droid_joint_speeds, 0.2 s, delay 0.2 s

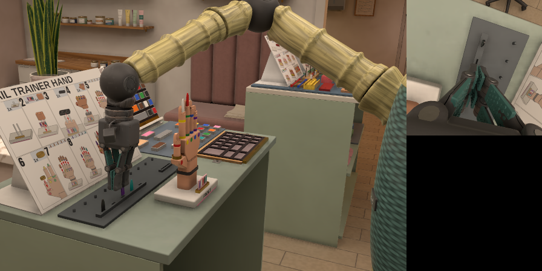R joints 122 21 57 95 -58 -65 -22, 767 16 63, 1 9 -100, 98 -17 0, 1. Torso joints 508. Camera 367 899 481, 21 -93 -30, -97 -23 2

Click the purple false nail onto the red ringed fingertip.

[0.28, 0.12, 0.11, 0.18, 0.16, -0.20, 0.07, 1.00, 0.002]
